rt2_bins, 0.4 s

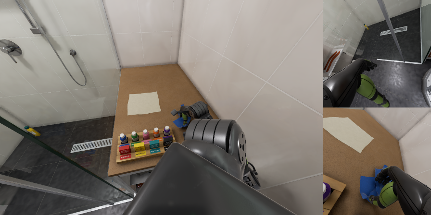R 202 -495 880, 0 0 -100, 65 -76 0, 45, tips 15 17 124, 21 77 125, 4 77 125, -12 78 121, -28 80 110. L 280 321 724, -17 0 -99, -99 0 17, 96, tips 15 12 123, 21 -106 124, 4 -106 125, -13 -107 122, -28 -104 102. Base. Head -55 45. Camera 65 -66 1415, 41 -58 -71, -82 -57 0

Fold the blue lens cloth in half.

0 124 80 163 128 130 140 132 128 128 128 128 128 128 128 128 128 128 128 128 128 128 128 128 128 128 128 128 128 0 128 128 128 128 128 128 128 128 128 128 128 128 128 128 128 128 128 128 128 128
